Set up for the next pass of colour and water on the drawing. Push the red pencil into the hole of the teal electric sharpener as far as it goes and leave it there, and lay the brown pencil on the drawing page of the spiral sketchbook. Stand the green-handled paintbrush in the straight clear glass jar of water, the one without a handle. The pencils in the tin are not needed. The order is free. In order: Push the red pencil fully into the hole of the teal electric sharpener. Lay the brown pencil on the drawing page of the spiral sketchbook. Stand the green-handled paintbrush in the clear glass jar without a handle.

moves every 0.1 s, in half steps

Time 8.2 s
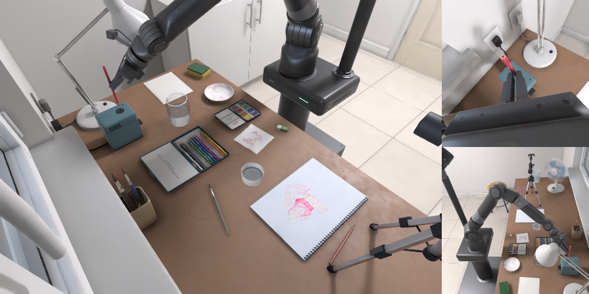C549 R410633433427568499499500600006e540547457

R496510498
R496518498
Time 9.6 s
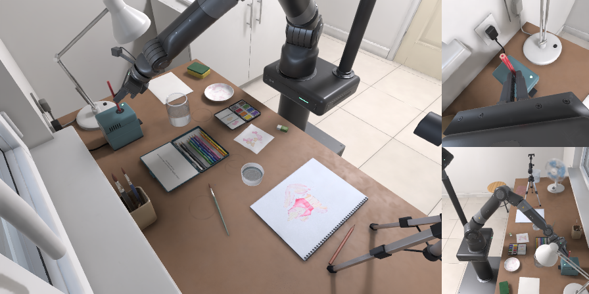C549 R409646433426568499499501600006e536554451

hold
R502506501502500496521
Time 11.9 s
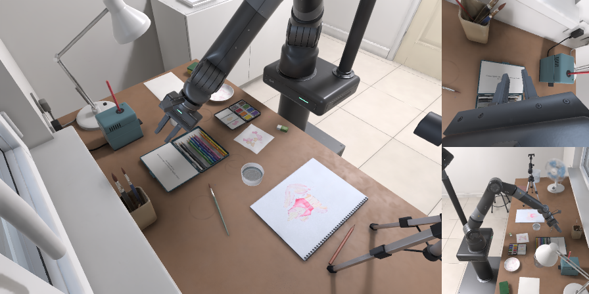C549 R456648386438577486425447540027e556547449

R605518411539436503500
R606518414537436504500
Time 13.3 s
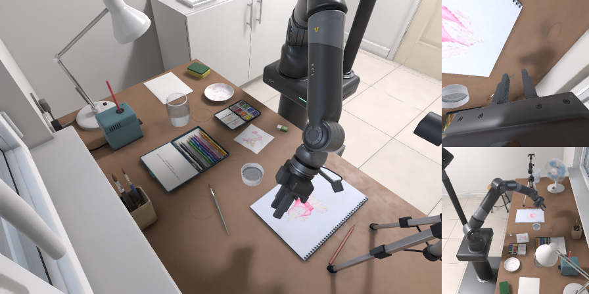C549 R535665333460585466504464407027e564558435

R624536451520430518500
R621534457518432517500
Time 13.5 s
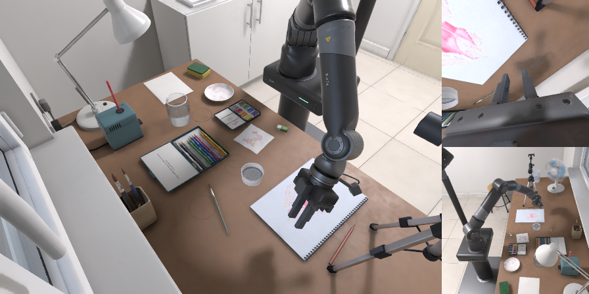C549 R547669327463585463529473408027e566561431

R621534461518434517500
R603532469514442517500
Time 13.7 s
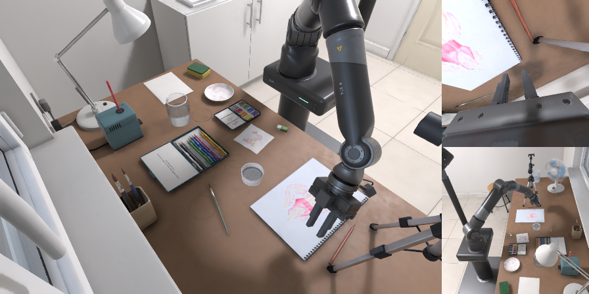C549 R559673323467586461551481416027e568565428

R586526476511452513500
R556518485507468508500
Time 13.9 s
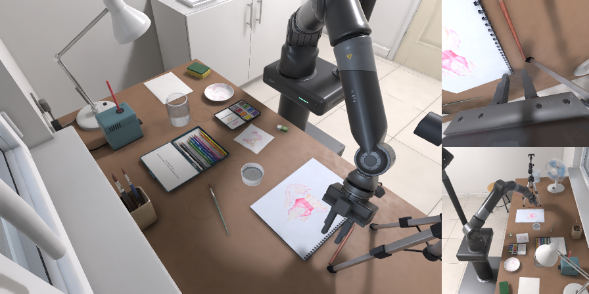C549 R568675320470586459565488425027e570568426

R534510491504480505500
R518504496501490503500
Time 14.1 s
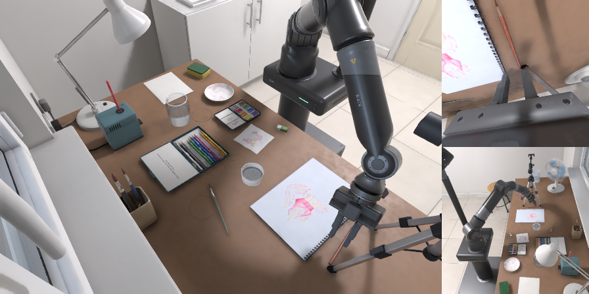C549 R572677319471586459571490430027e571569425

R508502498
R503502499500498500500
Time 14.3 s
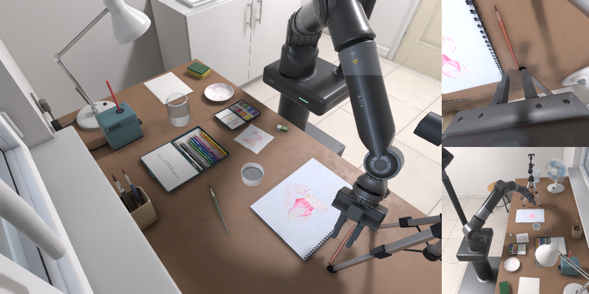C549 R573677319471586458573491432027e571570424

hold
hold
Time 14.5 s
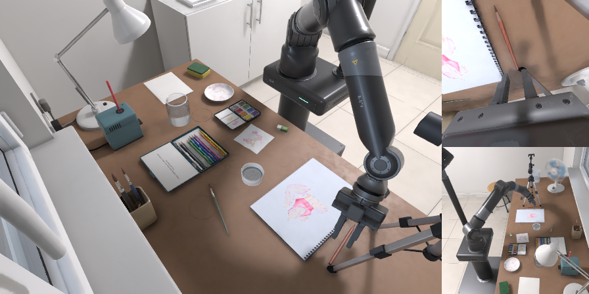C549 R573677319472586458573491432027e571570424

hold
R500510496
R502522492
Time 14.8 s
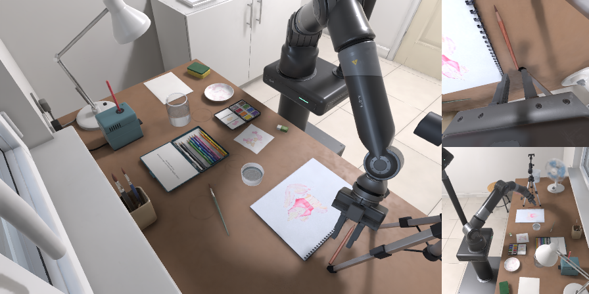C549 R573678319472586458573491432027e571570424

R503538490
R503544490
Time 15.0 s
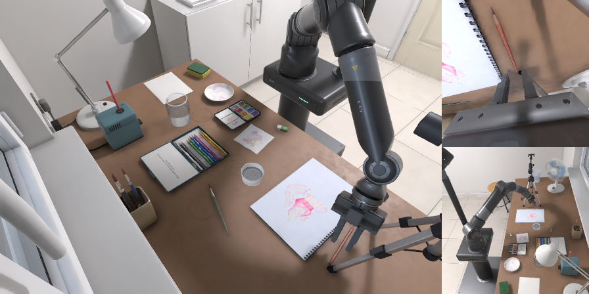C549 R574681318472586458573491432027e572573422

R502542492
R502532496
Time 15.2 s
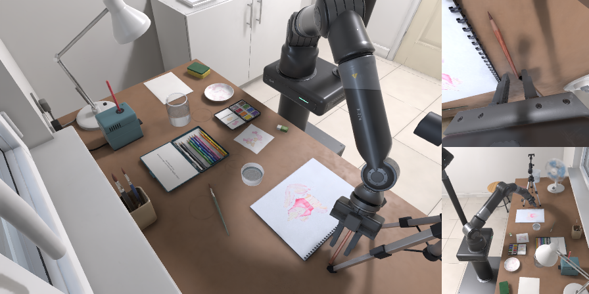C549 R574686317472586458573491432027e573576421

R501520498
R500512500
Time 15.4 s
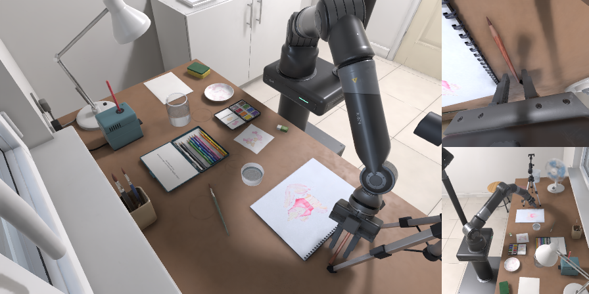C549 R574688317472586458573491432028e573577420

R500504500500500500497
hold
hold
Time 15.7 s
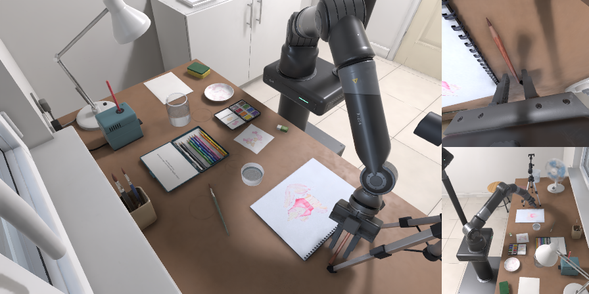C549 R574688317472586458573491432028e573577420

R500504500500500500500
hold
